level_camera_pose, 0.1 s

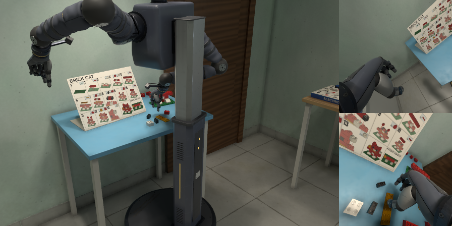R -86 653 1635, 0 100 0, -47 0 88, 31, tips 15 15 124, 15 79 126, 6 44 74, -10 40 66, -21 39 60. L -499 349 1162, 0 100 0, 58 0 -81, 31, tips 15 -15 124, 15 -78 125, 6 -43 74, -10 -40 66, -21 -40 59. Base. Camera 722, 0 39 92, 100 1 0
R478663659500600500453500588031t500500500i500500500m500500500r500500500l500500500 L375587540500600500558500419031t500500500i500500500m500500500r500500500l500500500 B500500500

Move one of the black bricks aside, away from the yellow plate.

R479666648500600500453500588031
